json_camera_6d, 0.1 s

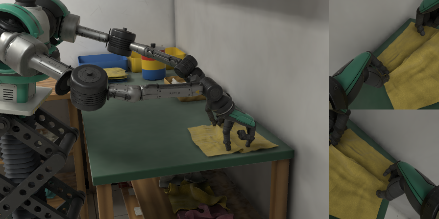R 223 107 1314, 2 94 35, 94 -14 31, 32, tips 15 14 125, 15 79 126, 7 44 74, -10 40 66, -21 39 60. L 185 43 1482, 5 96 27, -100 6 -3, 1, tips 15 -32 123, 20 -46 124, 4 -51 124, -13 -47 122, -28 -49 109. Base. Camera 533, -4 -95 -31
{"right": {"position": [0.223, 0.107, 1.314], "rotation": [-0.340, -0.326, 0.882, 0.940, -0.138, 0.312], "gripper": 0.032, "thumb": [0.015, 0.014, 0.125], "index": [0.015, 0.079, 0.126], "middle": [0.007, 0.044, 0.074], "ring": [-0.010, 0.040, 0.066], "little": [-0.021, 0.039, 0.060]}, "left": {"position": [0.185, 0.043, 1.482], "rotation": [0.048, 0.267, -0.962, -0.998, 0.060, -0.034], "gripper": 0.001, "thumb": [0.015, -0.032, 0.123], "index": [0.020, -0.046, 0.124], "middle": [0.004, -0.051, 0.124], "ring": [-0.013, -0.047, 0.122], "little": [-0.028, -0.049, 0.109]}, "base": [0.000, 0.000, 0.000]}

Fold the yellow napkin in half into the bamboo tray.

{"right": {"position": [0.222, 0.111, 1.315], "rotation": [-0.341, -0.325, 0.882, 0.940, -0.133, 0.314], "gripper": 0.029, "thumb": [0.015, 0.018, 0.125], "index": [0.016, 0.075, 0.125], "middle": [0.007, 0.044, 0.074], "ring": [-0.010, 0.040, 0.066], "little": [-0.021, 0.039, 0.060]}, "left": {"position": [0.185, 0.044, 1.482], "rotation": [0.048, 0.267, -0.962, -0.998, 0.059, -0.034], "gripper": 0.001, "thumb": [0.016, -0.040, 0.121], "index": [0.020, -0.042, 0.123], "middle": [0.004, -0.052, 0.124], "ring": [-0.013, -0.047, 0.122], "little": [-0.028, -0.050, 0.109]}, "base": [0.000, 0.000, 0.000]}
